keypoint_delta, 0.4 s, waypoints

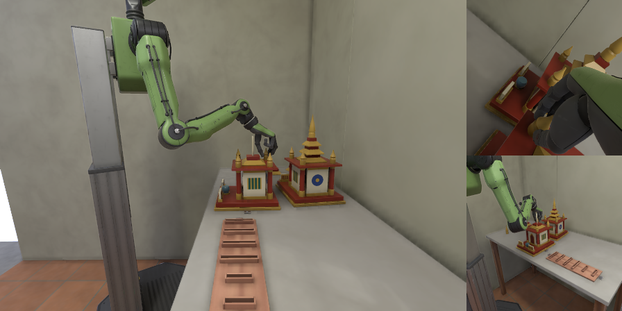R 135 169 891, 4 100 2, 99 -4 13, 11, tips 15 34 124, 24 60 125, 6 60 124, -10 44 55. Base. Camera 354, -1 19 98, 100 3 0

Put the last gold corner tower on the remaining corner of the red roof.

R501501500496500500505499501t500498500i500501500m500501500r500500500 B500500500
